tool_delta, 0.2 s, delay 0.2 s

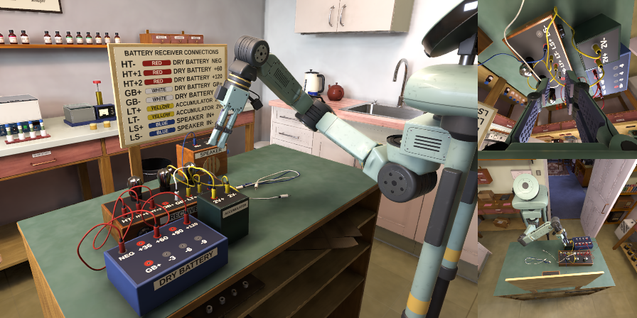R -59 243 823, -38 92 -12, 29 0 -96, 25. Base. Camera 482, 0 35 94, 100 -1 0

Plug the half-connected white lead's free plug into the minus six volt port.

R616477487500518502500 B500500500
